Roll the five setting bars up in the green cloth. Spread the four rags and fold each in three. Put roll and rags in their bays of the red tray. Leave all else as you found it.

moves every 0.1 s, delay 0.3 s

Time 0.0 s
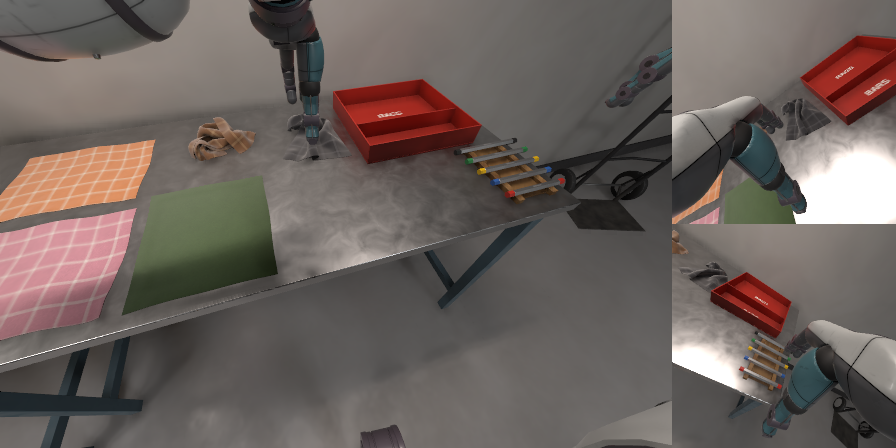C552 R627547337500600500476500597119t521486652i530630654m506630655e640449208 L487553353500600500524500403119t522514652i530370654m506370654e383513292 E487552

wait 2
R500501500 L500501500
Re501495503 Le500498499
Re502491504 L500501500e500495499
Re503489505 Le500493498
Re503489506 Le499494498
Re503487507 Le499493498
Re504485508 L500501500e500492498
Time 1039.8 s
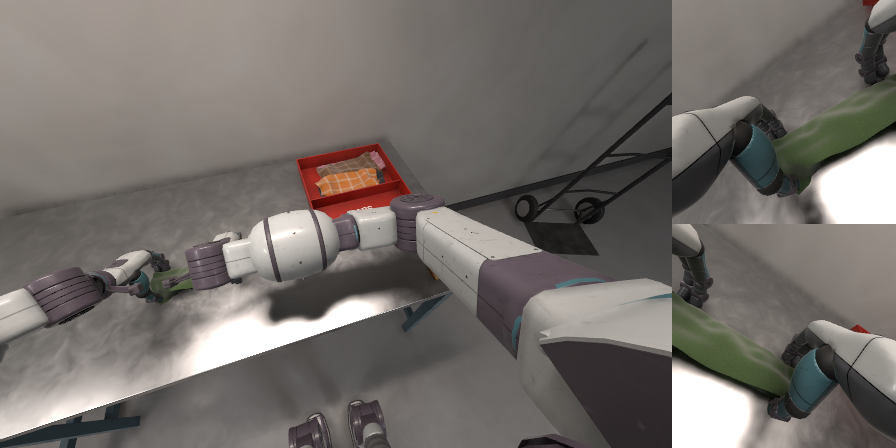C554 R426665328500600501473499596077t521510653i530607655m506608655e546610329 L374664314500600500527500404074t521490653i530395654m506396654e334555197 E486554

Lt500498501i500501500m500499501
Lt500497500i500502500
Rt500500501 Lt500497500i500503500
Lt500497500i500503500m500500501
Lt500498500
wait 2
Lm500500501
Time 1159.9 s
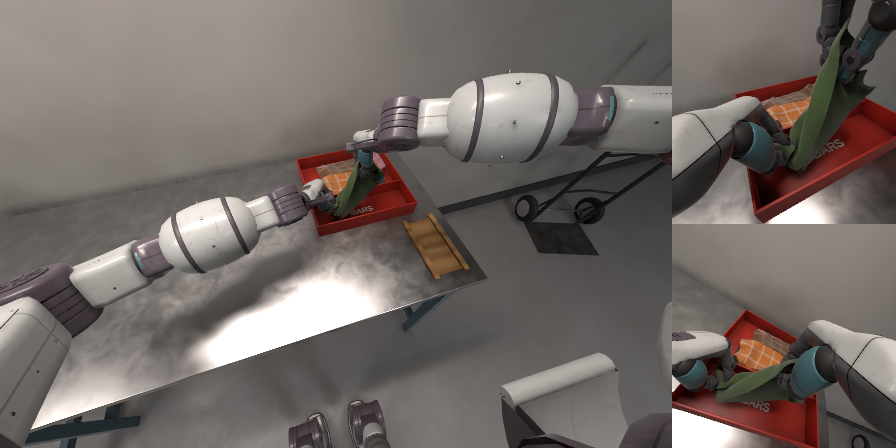C554 R520623384500600502478498598000t521553651i528570655m506566653e635546321 L496655376545589512516505401000t514446651i532437654m504430655e380602277 E486554

R507503502 L500499500499500503500
R506504502 L501499500499501504500
R506505501 L501500500499501504500
R507506502 L501499500499500503500
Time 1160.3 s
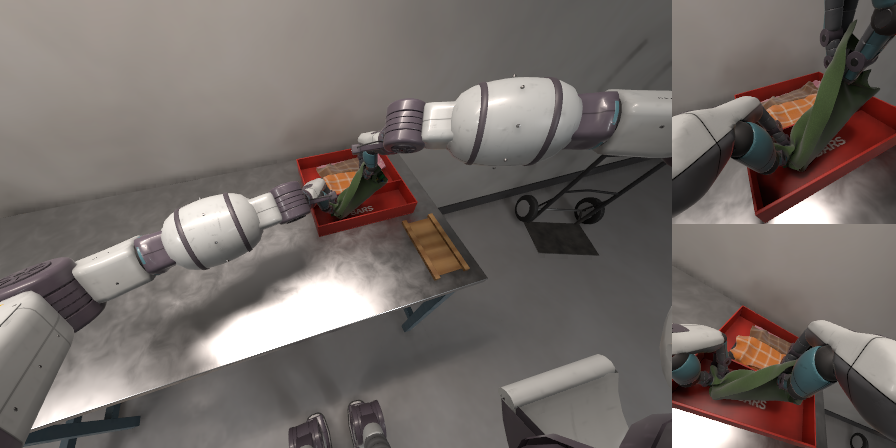C554 R524624385500600502479498598000t521553651i528570655m506566653e637547320 L496654376541591510516504401000t514446651i532437654m504430655e381600279 E486554

R507507502 L500499500499500503500
R507507502 L500499500499500504500
R506507502 L500499500499500504500
R507508502e502499498 L501500500499500504500
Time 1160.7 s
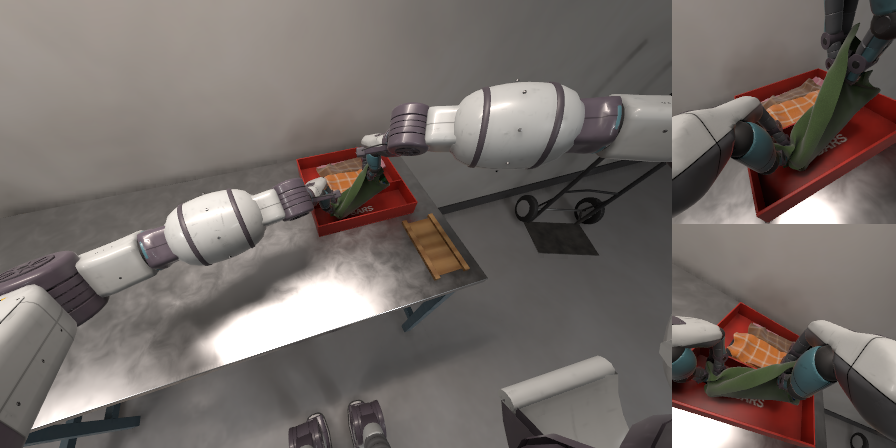C554 R526627385500600502479498598000t521553651i528570655m506566653e639548318 L496655376537592509515504401000t514446651i532437654m504430655e382599282 E486554

R507509502 L501500500499500503500
R507509502 L501500500499500503500
R506509501 L501499500499500503500
R506509501 L501499500499500504500
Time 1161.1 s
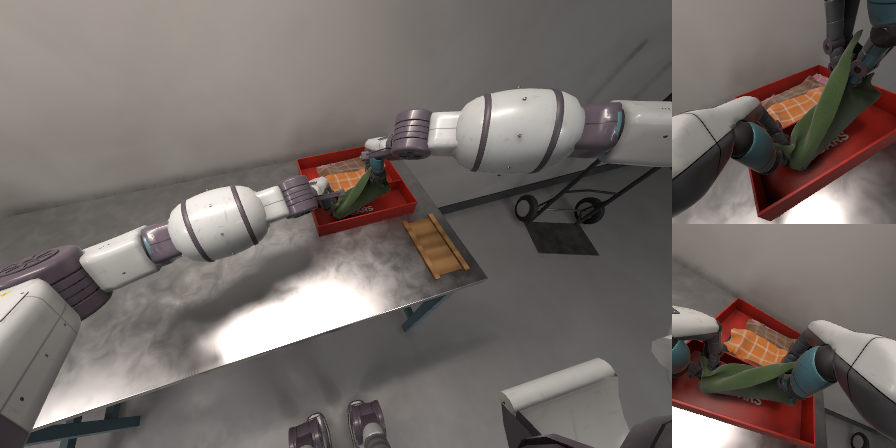C554 R529630387500600502479498598000t521553651i528570655m506566653e640548317 L496654376532594508515503401000t514446651i532437654m504430655e384598284 E486554

R505510501 L500500500499500504500
R505511502 L500500500499500503500
R505510502 L500500500499500503500
R504510501 L501499500499500503500
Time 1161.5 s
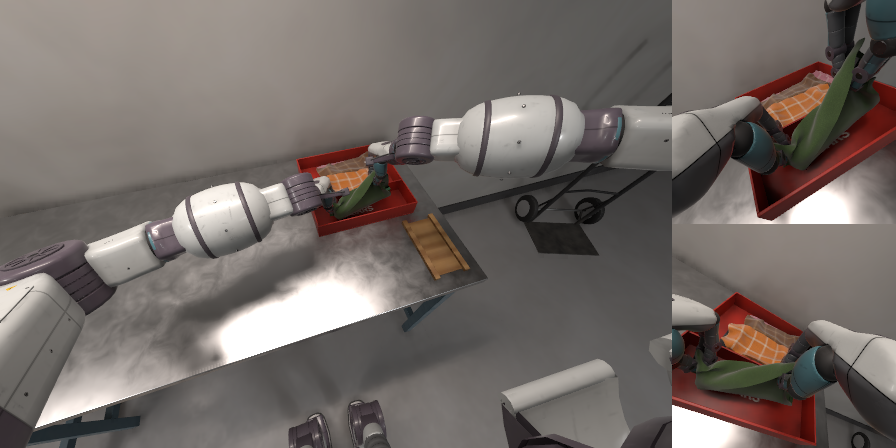C554 R532635387500600502479498598000t521553651i528570655m506566653e641549316 L496654376527596506515502401000t514446651i532437654m504430655e385597286 E486554

R504510501 L501499500499500503500
R503510501
R503508501 L501500500499500502500e502495504
R502508500 L500500500499500502500e502495505
